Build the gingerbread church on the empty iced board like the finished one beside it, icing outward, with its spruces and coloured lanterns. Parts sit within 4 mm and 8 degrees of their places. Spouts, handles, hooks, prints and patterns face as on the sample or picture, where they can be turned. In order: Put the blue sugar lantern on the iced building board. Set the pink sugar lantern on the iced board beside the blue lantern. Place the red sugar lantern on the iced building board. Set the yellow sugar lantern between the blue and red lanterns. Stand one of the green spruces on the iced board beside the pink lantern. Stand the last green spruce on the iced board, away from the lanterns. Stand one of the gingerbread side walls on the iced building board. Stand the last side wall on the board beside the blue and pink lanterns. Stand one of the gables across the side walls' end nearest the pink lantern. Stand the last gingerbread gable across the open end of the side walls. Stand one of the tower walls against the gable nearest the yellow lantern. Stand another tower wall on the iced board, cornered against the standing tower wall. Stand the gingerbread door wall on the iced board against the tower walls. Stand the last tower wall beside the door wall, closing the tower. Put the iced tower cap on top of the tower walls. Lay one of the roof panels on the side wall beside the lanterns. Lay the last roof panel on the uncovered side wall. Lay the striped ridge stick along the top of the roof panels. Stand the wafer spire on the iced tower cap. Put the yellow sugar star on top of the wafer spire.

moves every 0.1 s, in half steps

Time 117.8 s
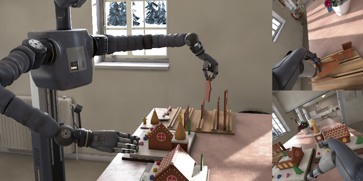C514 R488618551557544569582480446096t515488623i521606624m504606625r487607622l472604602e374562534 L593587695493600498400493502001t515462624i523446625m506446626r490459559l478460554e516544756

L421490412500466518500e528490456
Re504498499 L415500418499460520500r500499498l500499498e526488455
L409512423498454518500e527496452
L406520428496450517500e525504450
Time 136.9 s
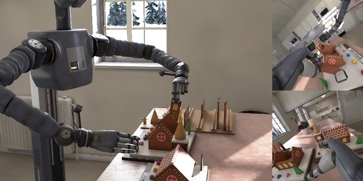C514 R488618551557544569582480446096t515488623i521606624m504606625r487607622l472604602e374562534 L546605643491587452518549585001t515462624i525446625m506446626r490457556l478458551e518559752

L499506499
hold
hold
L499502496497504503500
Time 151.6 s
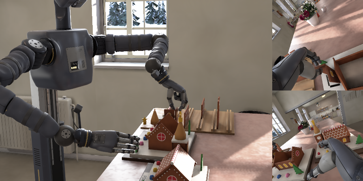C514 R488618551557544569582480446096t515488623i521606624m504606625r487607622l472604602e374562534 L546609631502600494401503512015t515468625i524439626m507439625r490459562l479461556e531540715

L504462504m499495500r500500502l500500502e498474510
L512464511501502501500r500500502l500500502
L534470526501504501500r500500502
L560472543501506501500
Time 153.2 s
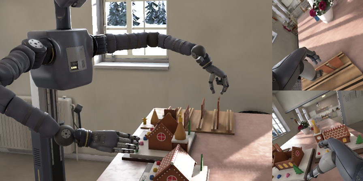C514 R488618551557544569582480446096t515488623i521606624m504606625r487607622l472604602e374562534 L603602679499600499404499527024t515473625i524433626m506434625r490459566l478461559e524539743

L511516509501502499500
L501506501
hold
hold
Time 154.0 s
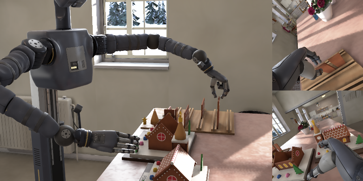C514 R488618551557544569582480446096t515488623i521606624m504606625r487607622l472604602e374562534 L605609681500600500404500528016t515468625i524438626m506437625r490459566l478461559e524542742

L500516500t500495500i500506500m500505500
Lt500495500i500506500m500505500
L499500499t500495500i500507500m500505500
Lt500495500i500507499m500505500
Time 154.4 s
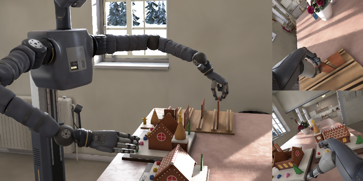C514 R488618551557544569582480446096t515488623i521606624m504606625r487607622l472604602e374562534 L605611681500600500404500528006t515464625i524444626m506442625r490459566l478461559e525543742

Lt500499500i500502499m500505500
Lt501495498i499504498m500501499
L500492500t502488496i498506498m500503498r500500499l500500499
L500474500t502481493i498509497m500505496r500500497l501500497
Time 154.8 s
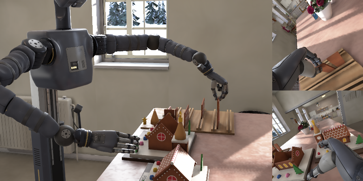C514 R488618551557544569582480446096t515488623i521606624m504606625r487607622l472604602e374562534 L605610681500600500404500528003t515463625i524446626m506444625r490459565l478461559e524543742

L499460501500504500500t502481493i498510497m500508496e498480504
L497456503501514501500r500500497
L488450505504530502500i497510496r500500497l501500498
L472440511505548503500l500500498
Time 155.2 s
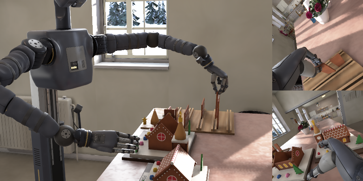C514 R488618551557544569582480446096t515488623i521606624m504606625r487607622l472604602e374562534 L604602681499600501407499536001t515462624i525447626m507444625r490459562l479461556e523539744

L450432516507560505500r500500497l500500498
L428432522510568505500t503482493r500500497l500500498
L411438521510572502500
L400448517510574502500r500499497l500499498
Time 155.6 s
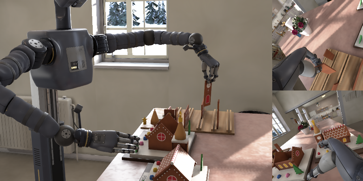C514 R488618551557544569582480446096t515488623i521606624m504606625r487607622l472604602e374562534 L589587685500600509437493578001t514462624i524447626m507444625r490460559l479460553e517537755

L396458510511574501500
L397470499511574501500e477494529
L399480486510572499500e488490514
L404488474510572499500r499499499l500499499
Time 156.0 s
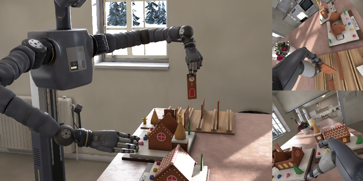C514 R488618551557544569582480446096t515488623i521606624m504606625r487607622l472604602e374562534 L570580686507599514481487597001t514462624i524447626m507444625r490459557l479460552e512536762

L409498461510574496500
L412506450510574496500
L415514442509572498500
L420522435507572496500
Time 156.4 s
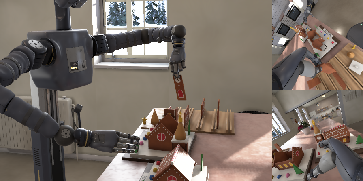C514 R488618551557544569582480446096t515488623i521606624m504606625r487607622l472604602e374562534 L549580675520597514540479589001t514462624i524447626m507444625r490458556l478459551e515536758

L421530433506574495500
L423536432505572493500e534494442
L423544432503572492500e535496434
L427550434503572492500e535504425
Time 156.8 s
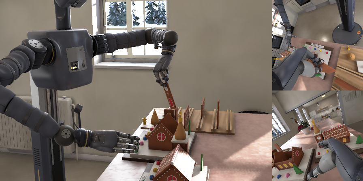C514 R488618551557544569582480446096t515488623i521606624m504606625r487607622l472604602e374562534 L532588660531595504579472554001t514462624i524447626m507444625r490458556l478459551e523535745

L431554438502572493500e532512422
L436554444500572492500e527512425
L447552456499568493500
L462546470499562493500
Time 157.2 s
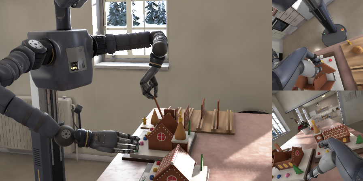C514 R488618551557544569582480446096t515488623i521606624m504606625r487607622l472604602e374562534 L519600647534593487594466505001t514462624i524447626m507444625r490458556l478459551e529538729

L480534481497550494500
L492526491497532497500t504482494i498509497m499509496r500499500
L499516499499516499500
L501506501499506499500
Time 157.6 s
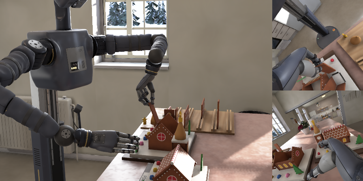C514 R488618551557544569582480446096t515488623i521606624m504606625r487607622l472604602e374562534 L516606644532592477591463481001t515462625i524447626m507445625r490457556l478459551e530541723

hold
L500498500500500500500
hold
L503500500
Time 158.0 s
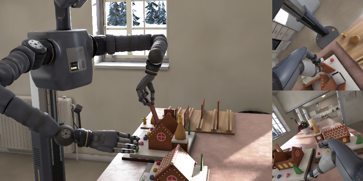C514 R488618551557544569582480446096t515488623i521606624m504606625r487607622l472604602e374562534 L516606644532592477591463480001t515462625i524446626m507445625r490457556l478459551e530541723

L510504499497498497500
L513508499496496496500
L511508498497496494500
L509508498
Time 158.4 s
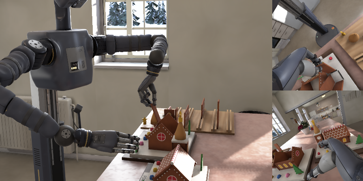C514 R488618551557544569582480446096t515488623i521606624m504606625r487607622l472604602e374562534 L519608644535590476590460482001t515462625i524446626m507445625r490457556l478459551e530542724

L504508499499500499500
L499506499500498500500
L495504497500492500500
L493504495499490501500e500494494
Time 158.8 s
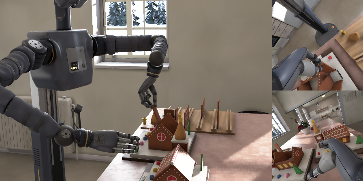C514 R488618551557544569582480446096t515488623i521606624m504606625r487607622l472604602e374562534 L519609643536590477590460485001t515462625i524446626m507445625r490457556l478459551e530543724

L496502496500490503500e500494494
L504496496502492509500
L516492497505496517500
L527490497506500522500
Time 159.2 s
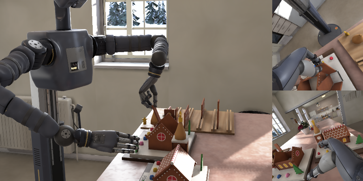C514 R488618551557544569582480446096t515488623i521606624m504606625r487607622l472604602e374562534 L520609642531593480594466489001t515462625i524446626m507445625r490457556l478459551e530542722

L531492499506502522500
L530494497506504522500
L526494499506504519500
L522496494509504513500
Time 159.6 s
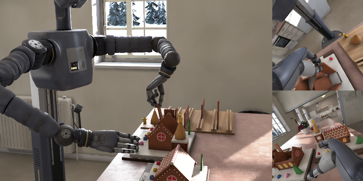C514 R488618551557544569582480446096t515488623i521606624m504606625r487607622l472604602e374562534 L525608642515597484597482486001t515462625i524446626m507445625r490457556l478459551e531544719

L516500485514504509500
L511502479517502507500
L507502475520500504500
L510504472518500505500
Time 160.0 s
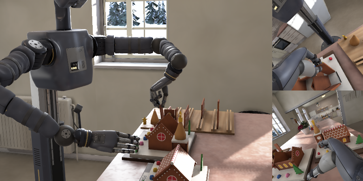C514 R488618551557544569582480446096t515488623i521606624m504606625r487607622l472604602e374562534 L528608638509599495598490483001t515462625i524446626m507445625r490457556l478459551e531545707

L515506475515500511500
L518508484509500513500
L516510491504500510500e496508469
L512508495503500506500e495502483
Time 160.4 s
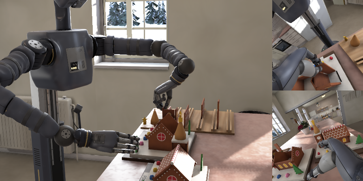C514 R488618551557544569582480446096t515488623i521606624m504606625r487607622l472604602e374562534 L531610634500600503598500482001t515462625i524446626m507445625r490457556l478459551e530547697

hold
L500502500500500500500
hold
hold
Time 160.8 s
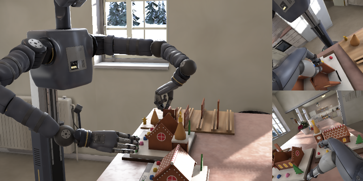C514 R488618551557544569582480446096t515488623i521606624m504606625r487607622l472604602e374562534 L532610634499600504598501482001t515462625i524446626m507445625r490457556l478459551e530548696

L500498500t502491497i499505498m499504498
Lt500499500i500501500m500501500
L500498500t500502500i500498500m500498500
L500498500t500502500i500497500m500497500
Lt500503499i500494500m500496499
Lt500505500i499491500m500494500r500501502l500501501
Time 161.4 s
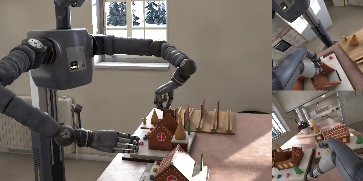C514 R488618551557544569582480446096t515488623i521606624m504606625r487607622l472604602e374562534 L532610634500600504598501482007t515465625i525443626m507442625r490457556l478459551e530548696

Lt500504500i499494499m500497500r500500504l501503503
Lt500502500i499498499r500501503l501502505
Lr500502506
Lr500502505
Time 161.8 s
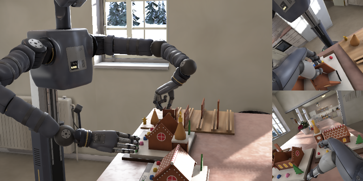C514 R488618551557544569582480446096t515488623i521606624m504606625r487607622l472604602e374562534 L532610634500600504598501482015t515468625i524438626m507439625r490458560l479461555e530548696

Lt500501500i500499500m500499500r500500503l500500502
L500488500t500505500i500495500m500495500r500500502l500500502
L500470500r500500502
L500466500500494500500l500500502
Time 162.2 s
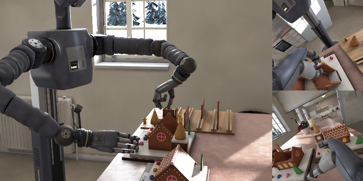C514 R488618551557544569582480446096t515488623i521606624m504606625r487607622l472604602e374562534 L532607634500600504598501482021t515471625i524435626m507435625r490459565l478461558e530546696

L501472501500486500500
L504478504500472500500r500500501
L508482506500456500500l501500501e505490544
L514484509499444501500e505488557
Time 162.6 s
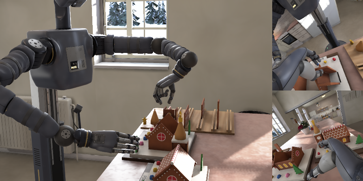C514 R488618551557544569582480446096t515488623i521606624m504606625r487607622l472604602e374562534 L533602635499600504600501503024t515473625i524433626m507434625r490460566l478461559e531544702

L522484513499438499500e502490565
L533488519499434499500e499494574
L542490526499428499500e496494579
L552492531499426499500e491492580
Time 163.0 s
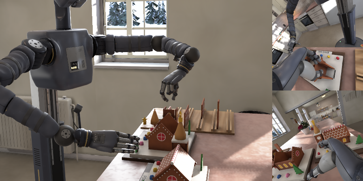C514 R488618551557544569582480446096t515488623i521606624m504606625r487607622l472604602e374562534 L538599638498600502589500545024t515473625i524433626m507434625r490460566l479461560e531542717

L559496536499426499500e487494579
L559496539499424499500e485494576
L556496538501424499500e481488571
L552494537501424499500e480486564
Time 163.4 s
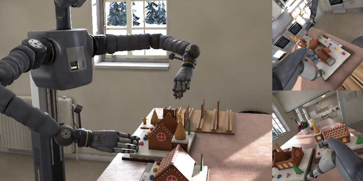C514 R488618551557544569582480446096t515488623i521606624m504606625r487607622l472604602e374562534 L552598647498600501544499590024t515473625i524433626m507434625r490460566l479461560e528540733

L551494535500424497500e477484561
L553494533499424499500
L559496533500424500500
L569498532500424500500
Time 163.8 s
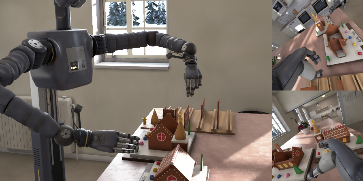C514 R488618551557544569582480446096t515488623i521606624m504606625r487607622l472604602e374562534 L564597654499600501488499599024t515473625i524433626m507434625r490460566l479461560e523537744

L578500530500424497500e495480507
L585504529501424499500e500478494
L593506529501424499500e507482481
L595510528501424499500e513486467
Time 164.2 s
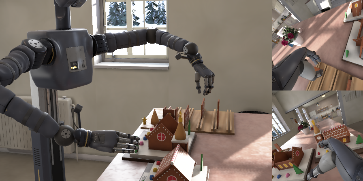C514 R488618551557544569582480446096t515488623i521606624m504606625r487607622l472604602e374562534 L583598661499600500436499577024t515473625i524433626m507434625r490460566l479461560e523534744

L595512525500424497500e517486456
L578516518500432497500
L555516513501444499500
L529520509501462499500
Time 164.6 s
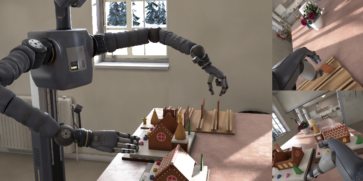C514 R488618551557544569582480446096t515488623i521606624m504606625r487607622l472604602e374562534 L599601665500600499407500536024t515473625i524433626m507434625r490460566l479461560e527532735

L511524503501480499500
L501520501
hold
hold
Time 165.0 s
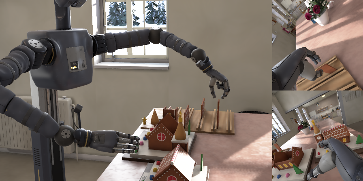C514 R488618551557544569582480446096t515488623i521606624m504606625r487607622l472604602e374562534 L601604666500600500404500528024t515473625i524433626m507434625r490460566l479461560e527533732

hold
L499500499t500499500i500501500m500501500
L499512499t500494500i500506500m500505500
L500524500
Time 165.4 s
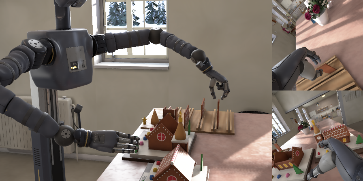C514 R488618551557544569582480446096t515488623i521606624m504606625r487607622l472604602e374562534 L601606665500600500404500528019t515470625i524436626m507436625r490460566l479461560e528534732

L501530501t500495500i500506500m500505500
L500528500t500495500i500506500m500505500
L500516500t500495500i500506500m500505500
Lt500495500i500506500m500505500
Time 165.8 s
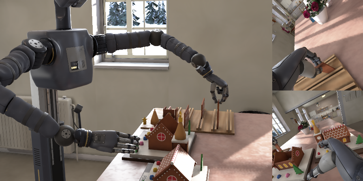C514 R488618551557544569582480446096t515488623i521606624m504606625r487607622l472604602e374562534 L601611666500600500404500528006t515464625i524443626m507442625r490460566l479461560e528536731

Lt500495500i500506500m500505500
Lt500499500i500503500m500505500
L499498501t500495499i499503499m499502499
L500484500t501488495i498505497m499504497r500500498l500500498e497488503
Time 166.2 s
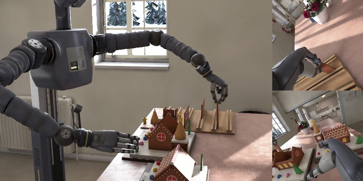C514 R488618551557544569582480446096t515488623i521606624m504606625r487607622l472604602e374562534 L601610666500600500404500528003t515464625i524446626m506445626r490460566l479461560e528536731

L500468500t502481493i498508496m499506496r500500497e497480503
L499464499501492501500t502481492i498509496m500507496l501500497
L496466498503480506500t502483493m500508496r500500497
L487462498505464512500r500500497l501499497
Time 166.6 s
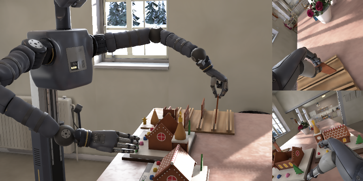C514 R488618551557544569582480446096t515488623i521606624m504606625r487607622l472604602e374562534 L600603666497600501402497518001t515461624i524446625m507445625r490460563l479461557e528532730

L478456496506452516500t502483494m499508496
L461448492507444520500r500500497l500500498
L442446490506440524500r500500497l500500498e499460460
L424452482503438524500e498462464
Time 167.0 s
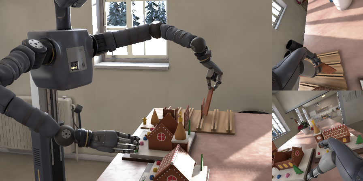C514 R488618551557544569582480446096t515488623i521606624m504606625r487607622l472604602e374562534 L590592664481598500405482475001t515461624i524446625m507445625r490460559l479460554e528525723

L412464477500436524500r500499497l500499498e497470470
L400484472499434523500e497480476
L390504470497434521500e500490482
L389526476498430515500r499499499l500499499e501498489
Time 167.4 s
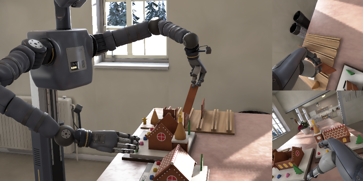C514 R488618551557544569582480446096t515488623i521606624m504606625r487607622l472604602e374562534 L567590657470594485432468434001t515461624i524446625m507445625r490459557l479459552e528521719

L397544485499428511500
L417558497498430510500
L438562502498438510500r500499499
L462558502498456507500
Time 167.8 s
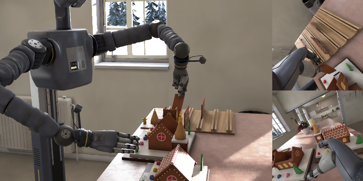C514 R488618551557544569582480446096t515488623i521606624m504606625r487607622l472604602e374562534 L552600656475593472468465412001t515461624i524446625m507445625r490458557l478459551e529524718

L482544498497474505500
L493524498497488503500
hold
hold
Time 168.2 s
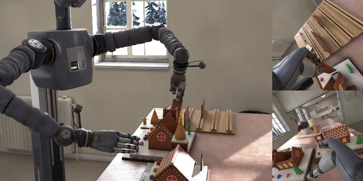C514 R488618551557544569582480446096t515488623i521606624m504606625r487607622l472604602e374562534 L550607655477592468480463409001t515461624i524446625m507445625r490458556l478459551e529528719

hold
L502502493498502504500
L502506487497504505500
L499510484497504505500
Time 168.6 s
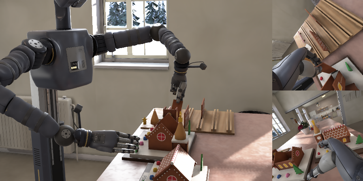C514 R488618551557544569582480446096t515488623i521606624m504606625r487607622l472604602e374562534 L550607653474591467479461410001t515461624i524446625m507445625r490458556l478459551e530529717

L499510484496504504500
L500508492
L500508500499500501500
L497506505500496500500e500498500
